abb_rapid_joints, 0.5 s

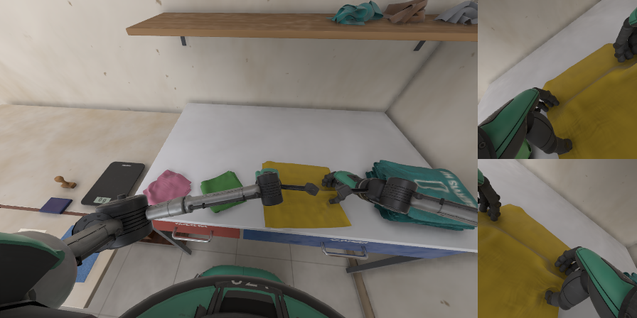R joints 81 82 -113 121 29 -33 69, 419 -284 836, 2 9 -100, 100 9 2, 50, tips 16 15 124, 21 83 125, 4 78 125, -13 77 122, -28 79 109. L joints 41 16 -74 105 5 -85 77, 408 -77 835, 1 -9 -100, -100 1 -2, 74, tips 15 -3 124, 21 -89 125, 4 -95 125, -13 -90 122, -28 -91 109. Torso joints 301. Base. Head 6 46. Camera 109 8 1352, 64 7 -76, 10 -99 -1
T_ROB_R: MoveAbsJ [80.9,81.6,-112.8,120.7,29.3,-33.5,69.3], vmax, fine, tool0;
T_ROB_R: g_MoveTo 50.3;
T_ROB_R: Set_thumb [15.6,15.0,124.5];
T_ROB_R: Set_index [21.0,82.6,125.5];
T_ROB_R: Set_middle [3.9,78.1,125.3];
T_ROB_R: Set_ring [-12.6,77.0,121.9];
T_ROB_R: Set_little [-27.6,78.7,109.2];
T_ROB_L: MoveAbsJ [41.0,15.7,-73.8,104.9,4.8,-84.9,76.9], vmax, fine, tool0;
T_ROB_L: g_MoveTo 74.5;
T_ROB_L: Set_thumb [15.2,-2.7,124.2];
T_ROB_L: Set_index [21.0,-88.9,125.3];
T_ROB_L: Set_middle [3.9,-95.4,125.4];
T_ROB_L: Set_ring [-12.7,-89.9,122.0];
T_ROB_L: Set_little [-27.6,-91.3,108.5];
Set_torso [300.7];
Set_base [0.0,0.0,0.0];
Set_head [5.8,45.8];

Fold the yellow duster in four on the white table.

T_ROB_R: MoveAbsJ [81.6,80.7,-112.1,119.0,32.2,-33.2,67.1], vmax, fine, tool0;
T_ROB_R: g_MoveTo 54.0;
T_ROB_R: Set_thumb [15.1,12.1,124.5];
T_ROB_R: Set_index [21.0,82.4,125.5];
T_ROB_R: Set_middle [3.9,80.8,125.3];
T_ROB_R: Set_ring [-12.6,81.6,121.9];
T_ROB_R: Set_little [-27.5,83.1,109.1];
T_ROB_L: MoveAbsJ [41.8,15.0,-72.8,103.7,6.1,-84.9,75.9], vmax, fine, tool0;
T_ROB_L: g_MoveTo 77.6;
T_ROB_L: Set_thumb [15.0,-0.5,125.1];
T_ROB_L: Set_index [21.0,-92.9,125.3];
T_ROB_L: Set_middle [3.9,-93.0,125.3];
T_ROB_L: Set_ring [-12.7,-92.9,122.0];
T_ROB_L: Set_little [-27.3,-94.4,106.8];
Set_base [-0.1,-0.2,0.0];
